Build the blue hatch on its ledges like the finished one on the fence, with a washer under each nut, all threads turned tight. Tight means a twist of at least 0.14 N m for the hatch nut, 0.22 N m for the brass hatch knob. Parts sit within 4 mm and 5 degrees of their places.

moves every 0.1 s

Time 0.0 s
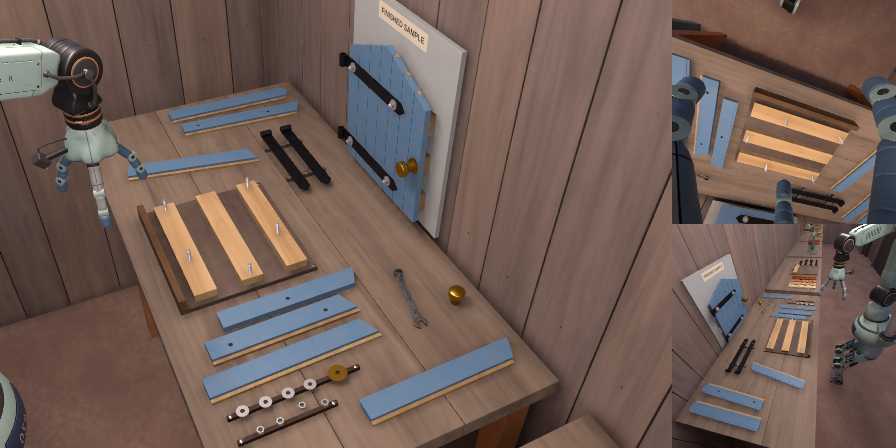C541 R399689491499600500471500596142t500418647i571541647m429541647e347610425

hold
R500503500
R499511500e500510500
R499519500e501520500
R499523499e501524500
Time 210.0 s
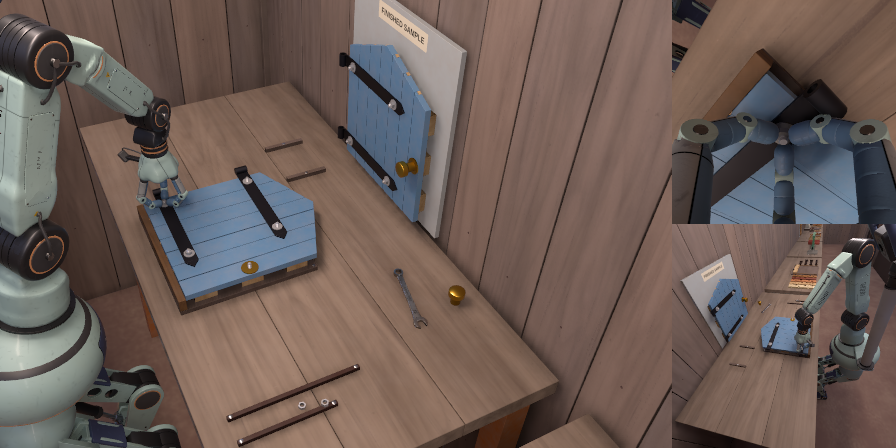C541 R404754564500600499577501564011t500486633i511507632m488507633e378629510

Rt500499500i501500501m504497500
Rt500504497i495497496m506497496
Rt500514491i485491486m516491486
Rt500520485i477486476m523487475
Rt500518486i478487478m522487477
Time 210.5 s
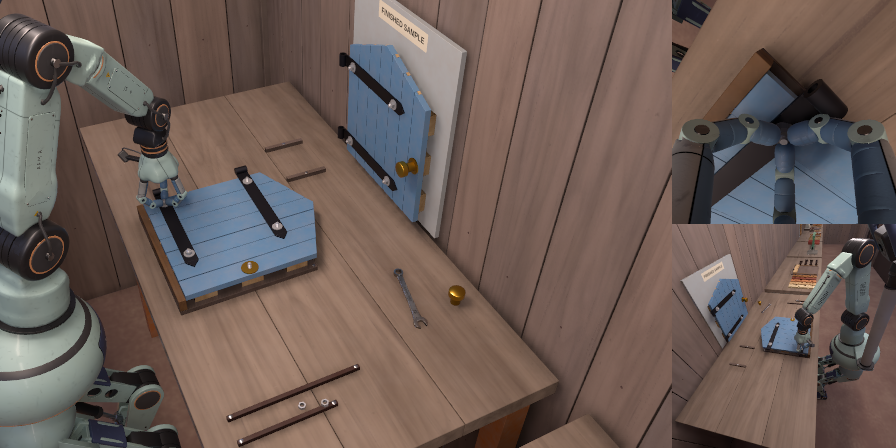C541 R404754564500600499577501564007t500488632i510506632m491506632e378629510

Rt500519485i476486475m523486475
Rt500520484i475485473m524485473
R500500501500506500500
R500500501500517500500
R500500501500524500500
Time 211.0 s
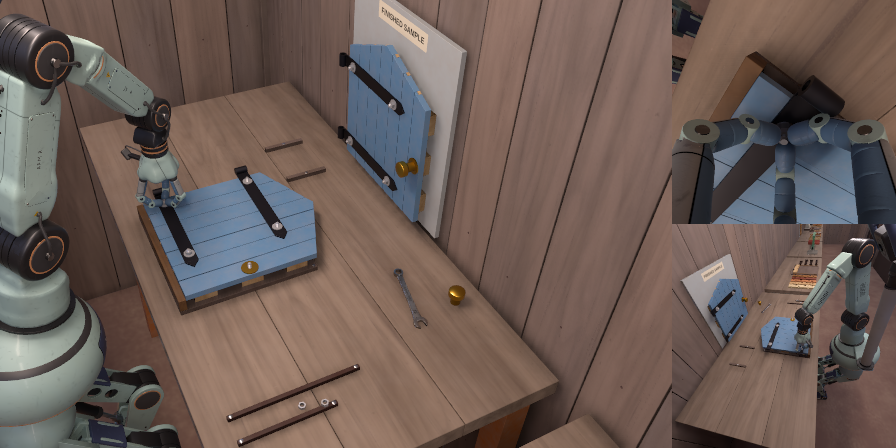C541 R404754564499600499587501550007t500488632i511506632m491507632e378629510

R500500501500527500500
R500500501500528500500
R500500501500528500500
R500500501500527499500
R500500501500528499500
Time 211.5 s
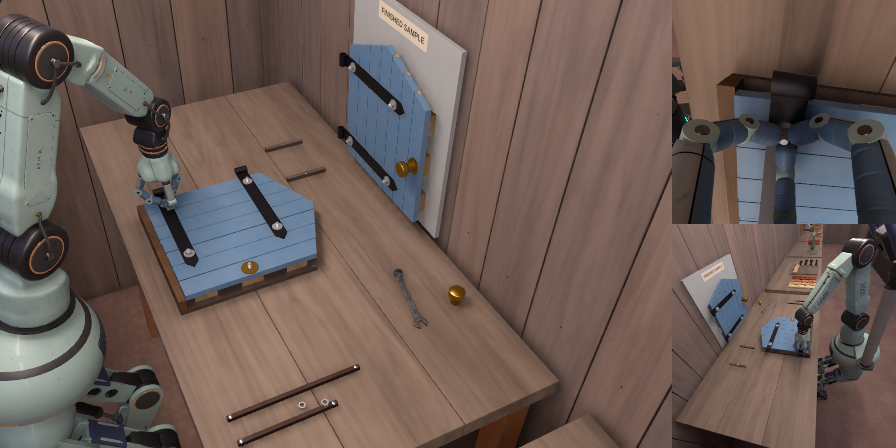C541 R403754564499600499600501507007t500488632i511506632m491507632e378629510

R500500501500528500500
R500500501500527500500
R500500501500528500500
R501500501500528500500
R501500501500528500500
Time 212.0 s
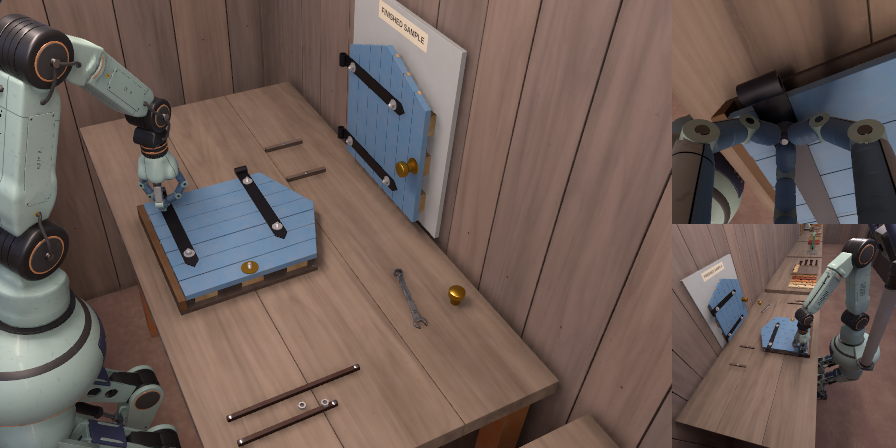C541 R403754564499600499588501452008t500488632i511506632m491507633e378629510

R501500502500528499500
R501501502500522499500t500510493i484492488m513490488
R501501501500511500500t500500499i499500500m500499500
Rt500498500i501502500m498500500
R501501501500502500500t500496500i503503500m496501500
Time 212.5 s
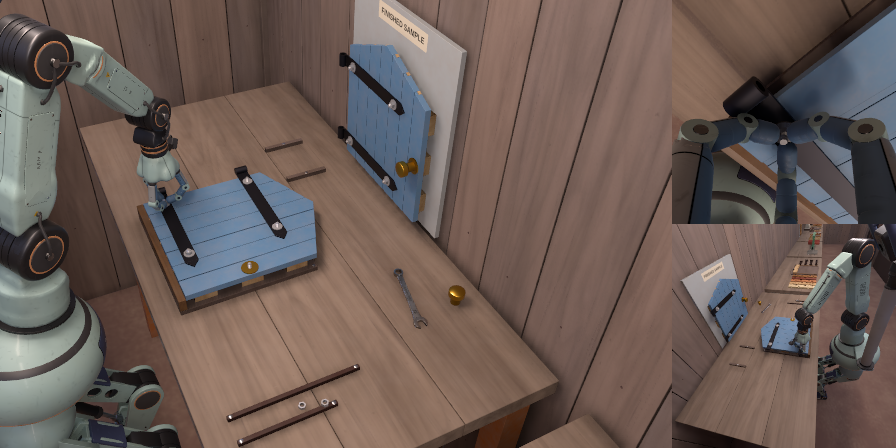C541 R403754564499600499574500432011t500486632i512506632m490509633e378629510

Rt500493500i506505500m493502499
Rt500493500i504503500m492502499
Rt500493500m495501499
Rt500494501m498500500
Rt500494502
Rt500494503
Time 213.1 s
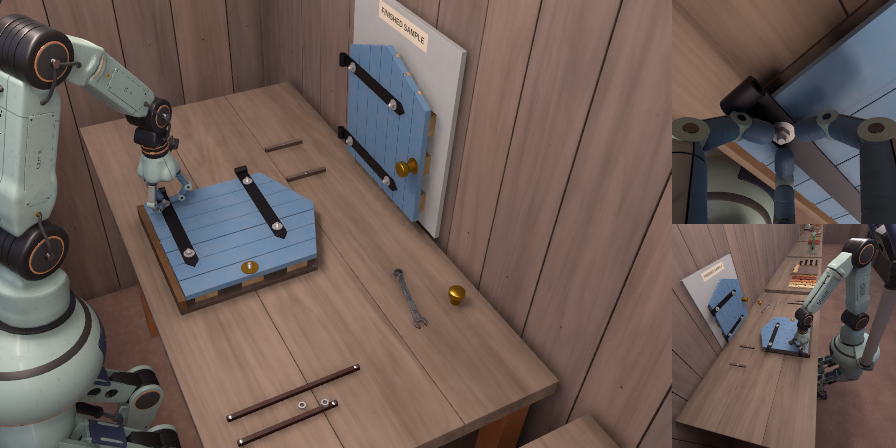C541 R404754564499600499573500432021t500482630i516509633m483510632e378629510

hold
Rt500494504
Rt500494504
Rt500493504
R499499502
R498499502500490500500t500493504
R498500502500470499500
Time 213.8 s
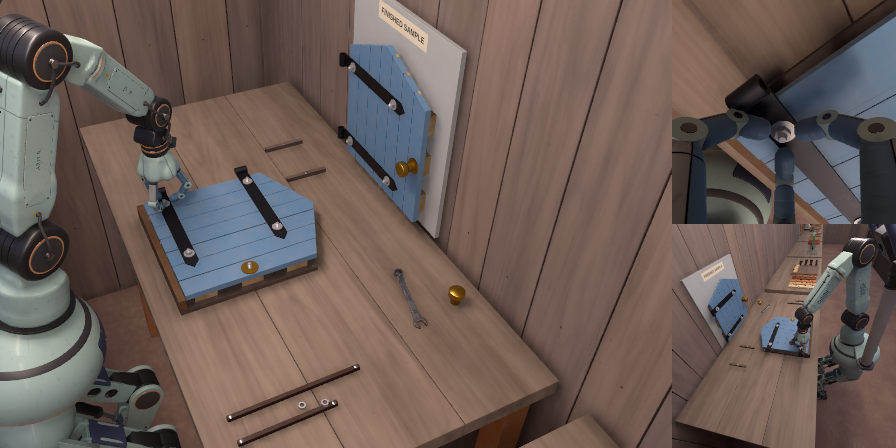C541 R404753564499600500577501436023t500479633i516509633m484510632e377629509

R499501501499456499500
R500500500499452500500t500503499
R501500500500452500500t500506497
R500500500500452500500
R500500500500452500500
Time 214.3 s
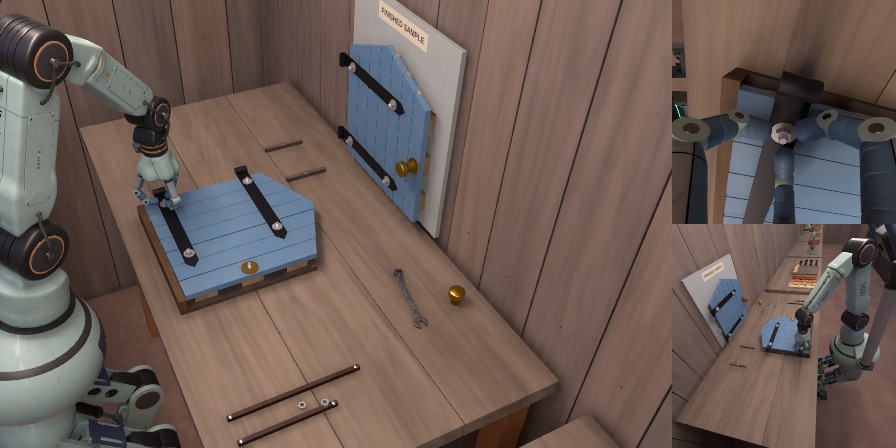C541 R403753564500600499596501528022t500480633i516509633m484510632e378629510

R500500500500452500500
R500501500500463500500
R500502500500483500500
R499503500
Ri503499501
Ri504499502
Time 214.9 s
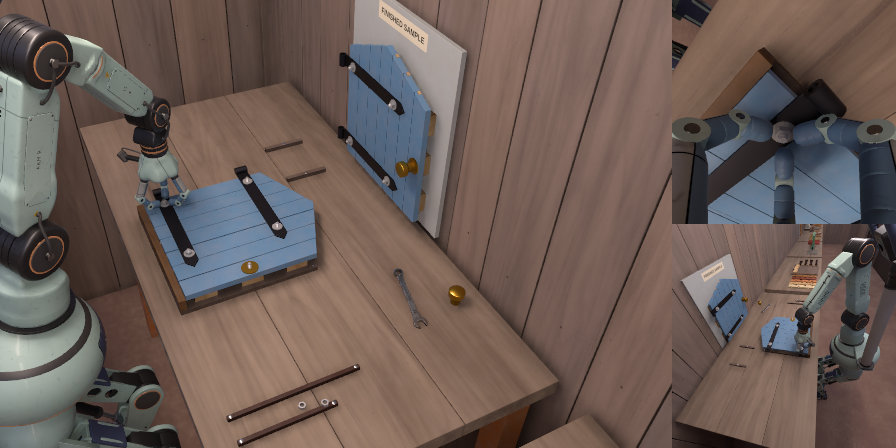C541 R404754564500600500575500566021t500481632i513510631m484510632e377629509

R499502500499500500500t500504500i499497502m504497500
Rt500505500
Ri498497501
R500502501t500504500i497497500m504498500
Rt500504500i497497500m504498500
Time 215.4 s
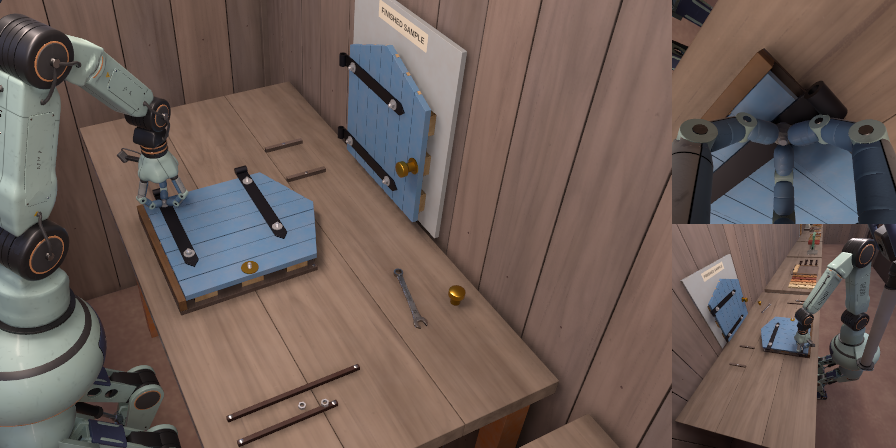C541 R404754564500600499575501566010t500486633i510506632m488507632e378629510

Rt500499500i501500501m504498500
Rt500500499i500499500m501500499
Rt500508494i490494492m510494491
Rt500516488i480488481m519489481
Rt500521484i475485473m524486474
Rt500520484
Rm524486475
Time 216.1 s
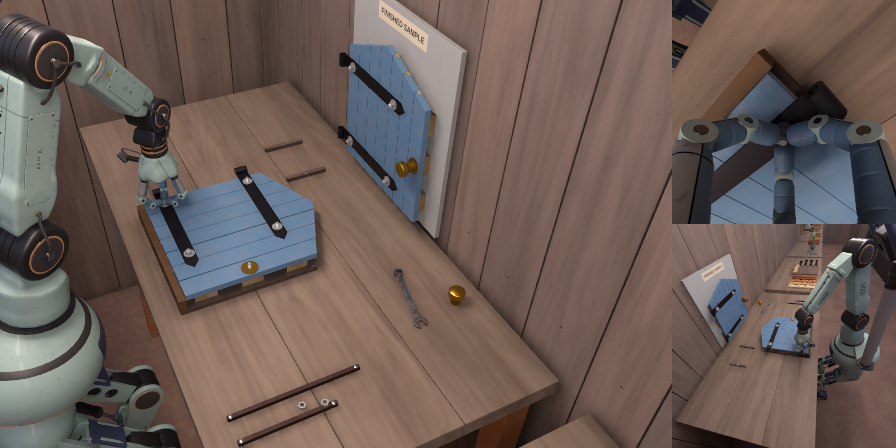C541 R403754564500600499575501566008t500488632i510506632m490506632e378629510

R500501500500502500500
R500501500500512500500
R500501500499524500500
R500500500499529500500
R500501501500530500500
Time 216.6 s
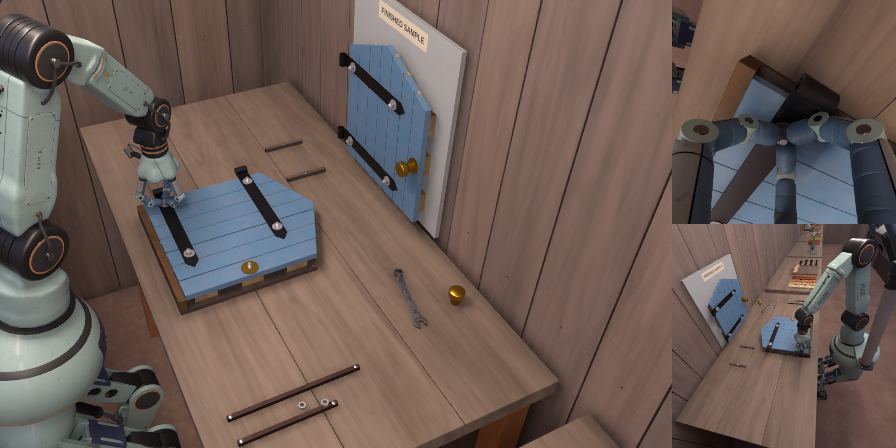C541 R404754564499600499589501546008t500487632i511505632m491507632e378629510

R500501501500530500500i473487471m522483474
R500501501500530500500
R500501501500531500500
R500501500500529500500t500516487i477490479m517484481
R500501500500518500500t500506496i490497494m506493495
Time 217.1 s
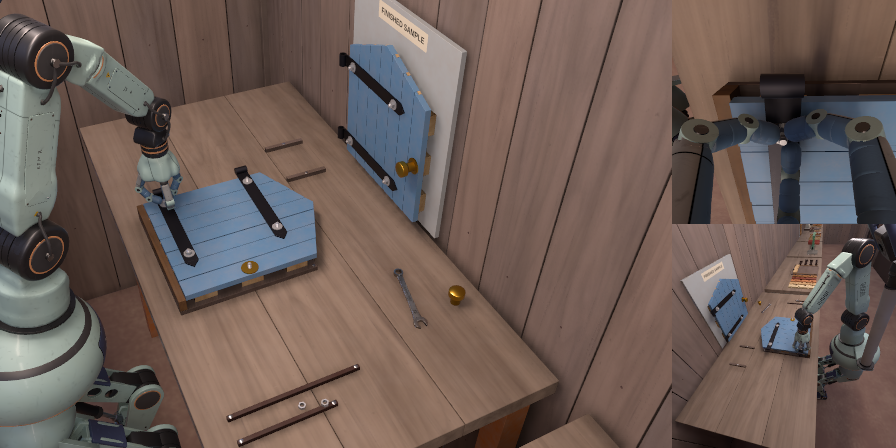C541 R403754564499600499599501487009t500487632i512502632m494512632e378629510

R500501500t500499500i500502500m498498500
Rt500496500i503503500m495500500
Rt500494500i505505500m493501500
Rt500493501i506507501m491501501
Rt500496500i503505500m493499501
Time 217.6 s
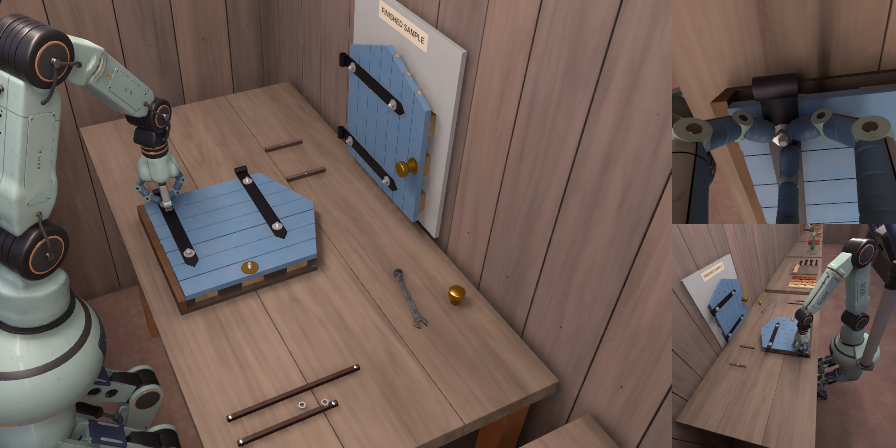C541 R403754564499600499598501482019t500482632i516506632m488512632e378629510

Rt500499500i501503500
Rm498498500
hold
Ri500501500
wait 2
R500499500500501500500
R500497500500499500500
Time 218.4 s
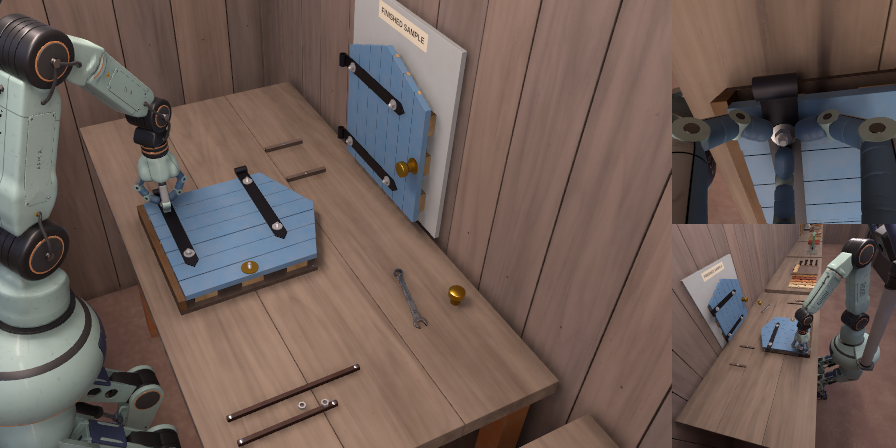C541 R404754564499600499598501481022t500481632i517510632m484510632e378629510

R500498500500484500500
R500499500500468500500
R500500500500461500500
R500500500500460500500
R500500500500459500500
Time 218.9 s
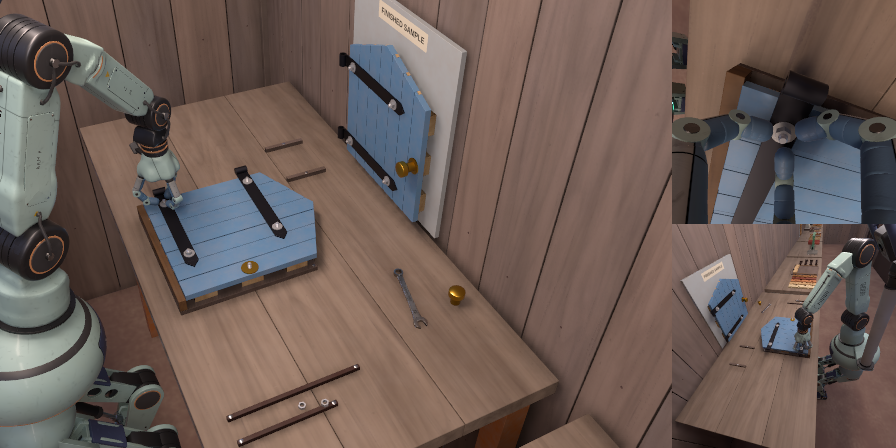C541 R404753564499600499593501536022t500481632i517510632m484510632e378629509

R500500500500462500500
R500501500500478500500
R499503500500492500500
Ri502499501
Ri503498502
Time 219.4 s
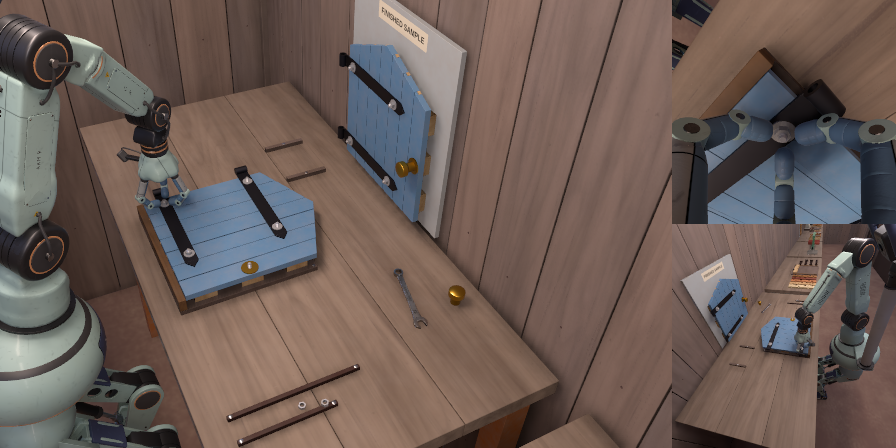C541 R404753564499600500574500567021t500481632i514511631m484510632e377629509

hold
Rt500505500i499496501m504497500
Ri498497501
Rt500505500i498497501
Rt500504500i497498501m504498500
Rt500504500i497498501m504498500
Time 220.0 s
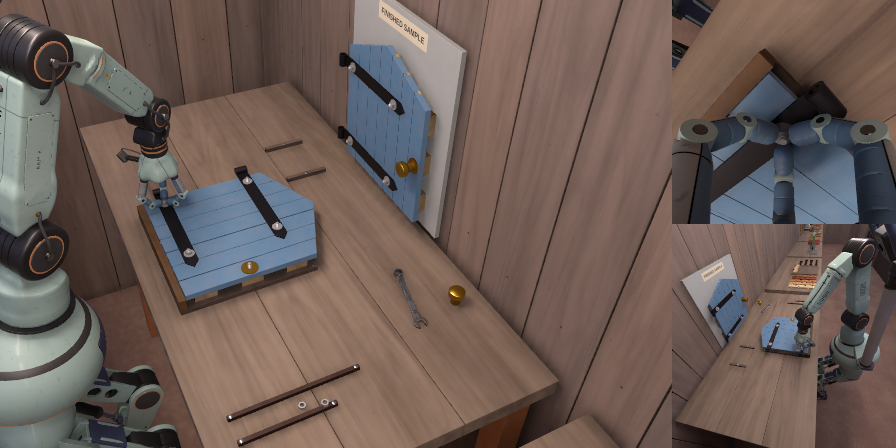C541 R403754564499600500575501567010t500487633i511507632m488507633e378629510

Rt500499500i497498500m504498500
Rt500503498i496497497m504497497
Rt500511492i486491487m515491487
Rt500517487i480488479m521488479
hold
Rt500517487i479488479
Ri478487479m522487479
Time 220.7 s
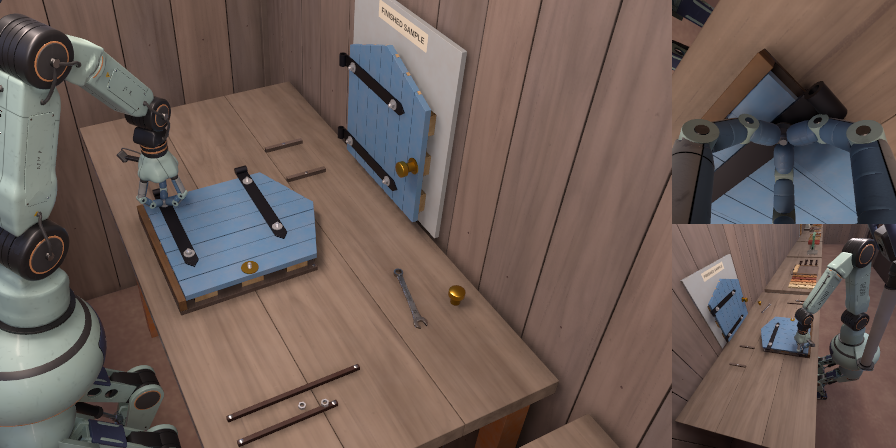C541 R403754564499600499575501566008t500488632i510506632m490506632e378629510

R500500500500507500500i478487478m522487478
R501500500500519500500t500518486i478486477m522487477
R500500500500526500500i477487476m522486477
R500500501500529500500t500518485i476487475m522486476
R500501501500530500500t500519484i474487473m522484475
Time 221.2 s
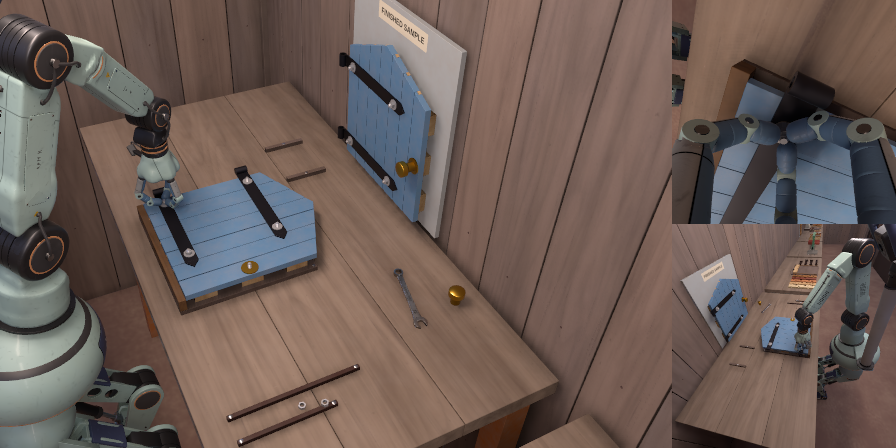C541 R403754564499600499595501531009t500487633i512504633m491508632e378629510

R500501501500530500500
R500501501499530500500t500520482i472488471m522482473
R500501501499530500500
R500501501500523499500t500511492i483494487m513489488
R500501500500511499500t500499500i500501500m499498500
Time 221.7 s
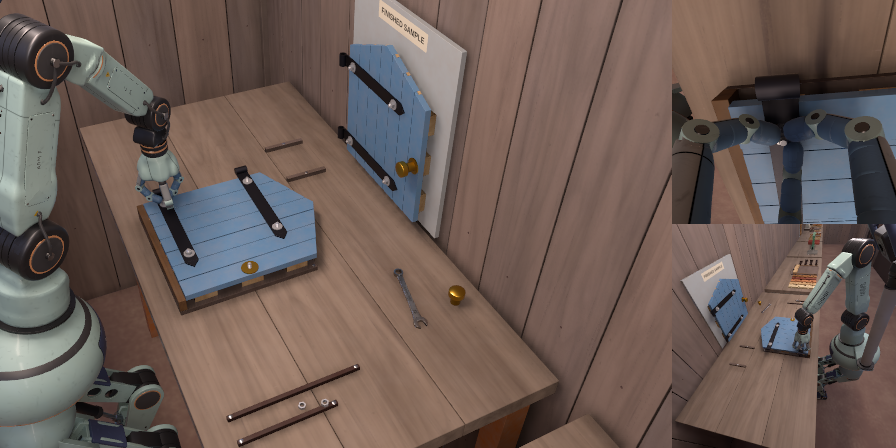C541 R403754564500600499599500483009t500488632i512502632m495512632e378629510

R500501499500503500500t500497501i502502501m496499501
Rt500495501i504504501m494500501
R500500500t500493501i506506501m491502501
Ri505507500m491500500
Rt500497500i502504500m494498500
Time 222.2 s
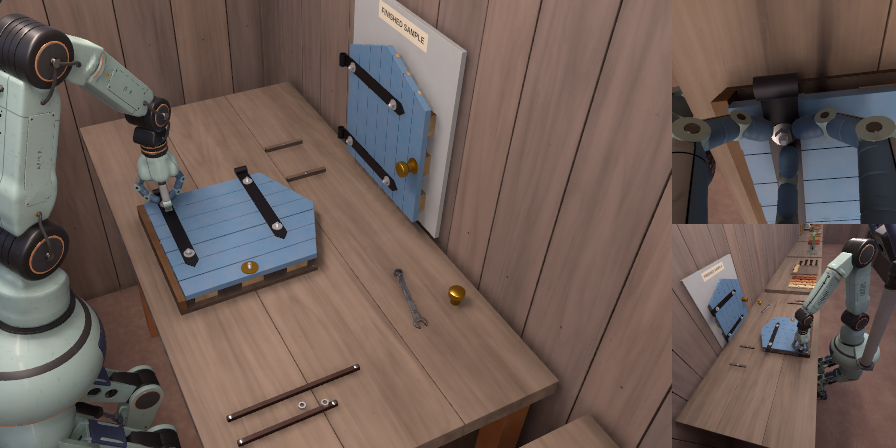C541 R403754564499600499598500482022t500481633i517508633m485512633e378629510

hold
Ri499501500m499498500
Rt500501500
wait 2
R500495500
R500488500
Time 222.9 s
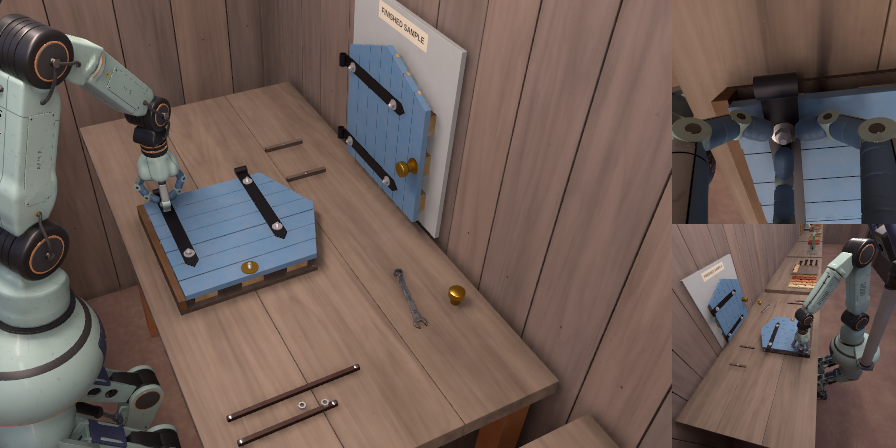C541 R404753564499600499598500482022t500481633i517510633m483510633e377629509

R500479500
R500473500
R500477500
R500485500
R500493500
